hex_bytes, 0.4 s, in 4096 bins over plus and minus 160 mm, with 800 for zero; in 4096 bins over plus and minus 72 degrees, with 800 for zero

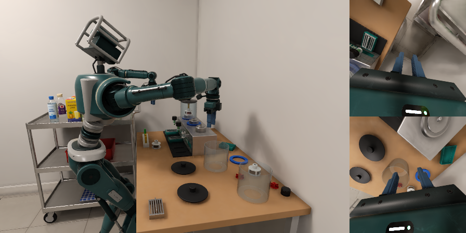R 191 299 1009, 0 100 0, 50 0 87, 50. L -171 292 1551, 0 100 -1, -50 0 87, 22. Base. Camera 504, 0 25 97, 100 0 0

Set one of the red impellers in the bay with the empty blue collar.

3D55E19348037FA7F88AA800800800800800800CD1800800800
